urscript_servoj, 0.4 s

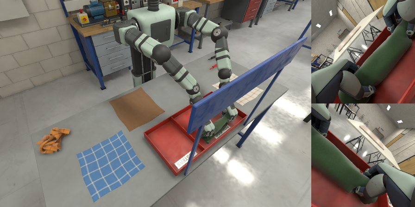R joints 92 -5 28 56 24 8 -1, 661 -62 29, 6 11 -99, 99 -12 5, 10, tips 10 24 104, 17 49 106, 3 44 106, -10 38 102. L joints 90 7 35 58 14 6 -27, 663 93 25, 4 -11 -99, -99 12 -5, 18, tips 14 -12 105, 17 -46 105, 3 -40 106, -11 -41 103. Torso joints 839. Base. Camera 901 -571 770, -57 39 -72, 57 82 -1
servoj([1.6047, -0.0868, 0.4808, 0.9806, 0.4162, 0.1429, -0.0252]) # right
rq_move(224) # right
set_thumb([0.010, 0.024, 0.104]) # right
set_index([0.017, 0.049, 0.106]) # right
set_middle([0.003, 0.044, 0.106]) # right
set_ring([-0.010, 0.038, 0.102]) # right
servoj([1.5727, 0.1186, 0.6043, 1.0126, 0.2464, 0.1116, -0.4702]) # left
rq_move(199) # left
set_thumb([0.014, -0.012, 0.105]) # left
set_index([0.017, -0.046, 0.105]) # left
set_middle([0.003, -0.040, 0.106]) # left
set_ring([-0.011, -0.041, 0.103]) # left
set_torso([0.839])
set_base([0.000, 0.000, 0.0000])

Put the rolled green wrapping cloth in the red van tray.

servoj([1.6028, -0.0870, 0.4805, 0.9879, 0.4167, 0.1509, -0.0225]) # right
rq_move(254) # right
set_thumb([0.013, 0.035, 0.102]) # right
set_index([0.017, 0.042, 0.104]) # right
set_middle([0.003, 0.042, 0.105]) # right
set_ring([-0.011, 0.042, 0.103]) # right
servoj([1.5759, 0.1240, 0.6033, 1.0378, 0.2453, 0.1318, -0.4661]) # left
rq_move(246) # left
set_thumb([0.014, -0.027, 0.103]) # left
set_index([0.017, -0.044, 0.104]) # left
set_middle([0.003, -0.039, 0.104]) # left
set_ring([-0.011, -0.042, 0.102]) # left
set_base([0.000, 0.000, -0.0002])
